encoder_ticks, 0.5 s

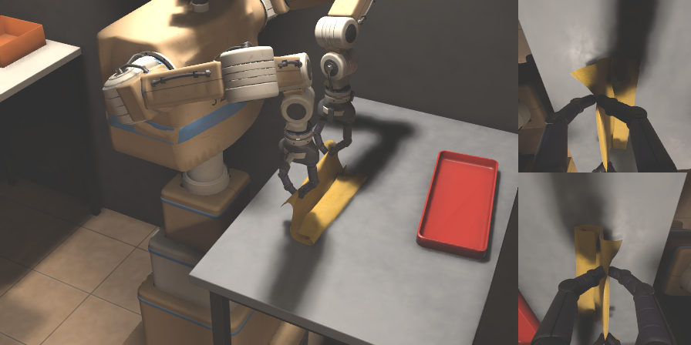R joints 116 8 -112 117 -61 12 20, 312 -94 90, 2 5 -100, -100 4 -2, 0, tips 0 -4 147, 0 11 146. L joints 113 10 -110 115 -64 11 13, 321 95 86, 2 -5 -100, 100 -4 2, 0, tips 0 -4 143, 0 -20 145. Torso joints 508. Base. Camera 763 -1175 984, -37 72 -58, 89 45 -1
3369,2142,774,3380,1358,2184,2276,0,0,-4,147,0,11,146,3335,2156,799,3355,1321,2175,2191,0,0,-4,143,0,-20,145,508,0,0,2048

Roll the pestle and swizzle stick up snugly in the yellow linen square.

3378,2140,758,3271,1349,2251,2177,0,0,26,126,0,-30,118,3354,2148,771,3242,1330,2248,2095,0,0,-26,128,0,15,126,508,0,0,2048
